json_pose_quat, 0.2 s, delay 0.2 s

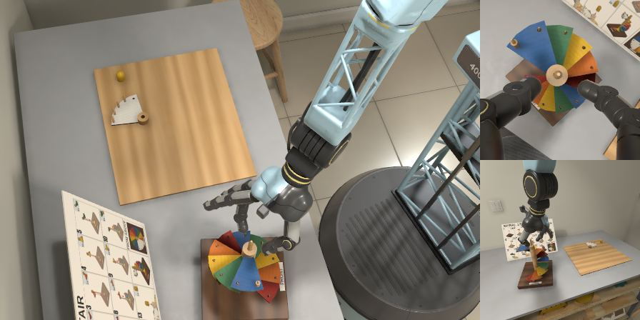R 682 -9 264, 45 13 -88, 34 -94 3, 42, tips 0 -34 176, 30 110 168, 0 31 178, -30 108 170. Camera 987 345 1433, -27 -39 -88, -88 47 6
{"arm": {"position": [0.682, -0.009, 0.264], "rotation": [0.024, -0.956, -0.169, -0.239], "gripper": 0.042, "thumb": [0.000, -0.034, 0.176], "index": [0.030, 0.110, 0.168], "middle": [0.000, 0.031, 0.178], "ring": [-0.030, 0.108, 0.170]}}

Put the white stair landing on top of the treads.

{"arm": {"position": [0.676, -0.088, 0.308], "rotation": [-0.013, -0.971, -0.030, -0.237], "gripper": 0.052, "thumb": [0.000, -0.039, 0.176], "index": [0.030, 0.123, 0.158], "middle": [0.000, 0.036, 0.178], "ring": [-0.030, 0.124, 0.158]}}
